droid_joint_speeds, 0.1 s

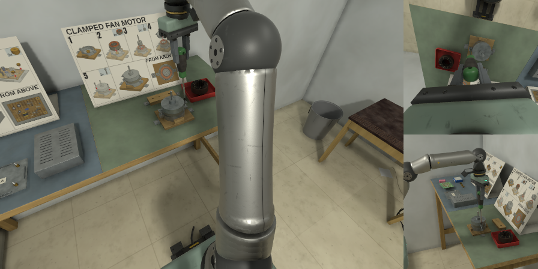R joints 28 25 23 64 -9 92 -22, 573 -129 234, 0 0 -100, -26 97 0, 31. Torso joints 328. Base. Camera 2 111 539, 59 -33 -74, -48 -87 0

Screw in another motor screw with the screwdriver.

[0.15, 0.12, 0.33, -0.10, -0.18, 0.10, -2.05, 0.79, 0.000, 0.000, 0.000, 0.00]
